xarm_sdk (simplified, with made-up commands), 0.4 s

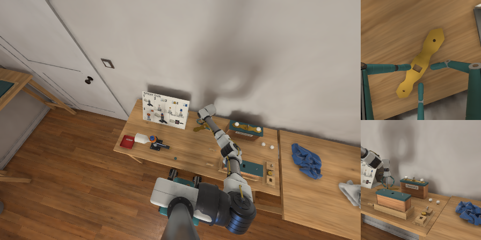R 636 -58 8, 0 0 -100, 81 58 0, 55, tips 0 -34 178, 29 17 178, -30 17 178. Base. Camera 37 12 1245, 43 12 -90, 27 -96 0
arm.set_servo_cartesian([635.8, -57.8, 8.1, 179.8, -0.2, 125.7])
arm.set_gripper_position(269)
arm.move_thumb(0.0, -34.4, 177.9)
arm.move_index(29.4, 16.9, 178.1)
arm.move_middle(-29.5, 16.8, 177.8)
base.move(0.0, 0.0, 0.0)

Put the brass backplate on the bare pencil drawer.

arm.set_servo_cartesian([635.8, -58.1, -7.0, 180.0, 0.2, 125.2])
arm.move_thumb(0.0, -34.4, 177.8)
arm.move_index(29.6, 17.2, 177.6)
arm.move_middle(-30.1, 17.0, 177.5)
base.move(0.0, 0.1, 0.0)
